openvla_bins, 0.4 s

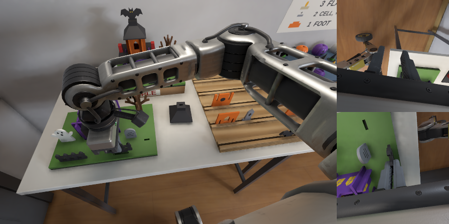R -139 93 416, 0 64 77, 14 76 -64, 5. L -468 109 262, 0 64 77, -4 -77 64, 34. Base. Head -17 50. Camera 438, 0 -64 -77

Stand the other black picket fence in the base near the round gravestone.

128 133 134 128 128 128 0 128 128 128 128 128 128 79 128 128 128 128 128
